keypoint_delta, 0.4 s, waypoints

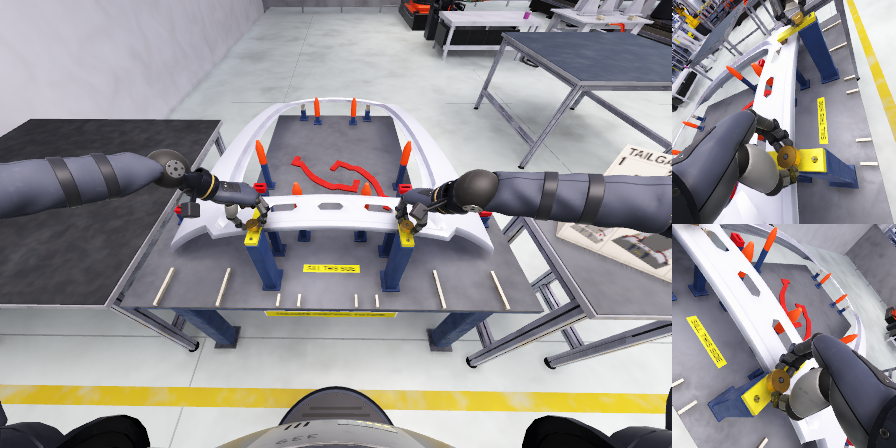R 185 483 402, 0 100 -1, -42 0 91, 24, tips 13 26 124, 23 67 125, 5 64 124, -10 42 56, -22 42 51. L -217 483 406, 0 100 -1, -90 -1 -44, 25, tips 15 -26 124, 24 -66 125, 6 -66 124, -10 -43 56, -22 -42 51. Base. Head 0 50. Camera 772, 0 77 64, 100 0 0

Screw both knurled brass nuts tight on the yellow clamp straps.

R497499498471501513527501490t507522493i499489497m500493497r500500500l501499501 L500500499512501528490500471t502477493i499510497m500508497r500500500l500500500 B500500500
